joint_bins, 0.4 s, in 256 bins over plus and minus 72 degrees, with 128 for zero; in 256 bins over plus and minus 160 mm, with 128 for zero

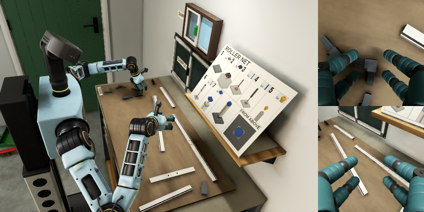R joints 22 60 -4 143 -109 63 -77, 453 -140 275, 67 59 -45, 68 -73 5, 37, tips 19 -27 131, 19 27 131, -19 27 131, -19 -27 131. L joints 31 66 -25 98 -120 83 -57, 524 436 66, 33 9 -94, 26 -96 0, 36, tips 19 26 131, 19 -26 131, -19 -26 131, -19 26 131. Torso joints 658. Base. Camera 116 -870 937, 31 74 -60, 94 -35 6

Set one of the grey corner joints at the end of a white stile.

128 128 128 128 128 128 128 86 128 128 128 128 128 128 128 128 128 128 128 128 123 129 127 128 126 123 131 82 128 128 128 128 128 128 128 128 128 128 128 128 128 128 128 128
